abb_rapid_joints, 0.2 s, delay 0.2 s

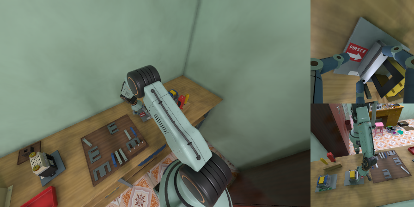R joints -2 53 84 -30 45 119, 565 -71 55, -2 -35 -93, -8 -93 35, 79, tips 0 -35 145, 48 22 146, -49 22 146. Torso joints 316. Base. Camera 34 164 768, 55 -39 -73, -58 -82 0
MoveAbsJ [-1.8,52.6,84.3,-30.3,44.9,119.3], vmax, fine, tool0;
g_MoveTo 78.8;
Set_thumb [0.0,-35.4,144.9];
Set_index [48.0,21.6,146.3];
Set_middle [-49.5,21.9,146.4];
Set_torso [316.4];
Set_base [0.0,0.0,0.0];

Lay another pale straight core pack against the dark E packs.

MoveAbsJ [-1.6,52.4,84.7,-30.5,44.6,118.9], vmax, fine, tool0;
g_MoveTo 72.0;
Set_thumb [0.0,-45.4,146.3];
Set_index [42.1,21.4,146.3];
Set_middle [-42.9,21.7,146.4];
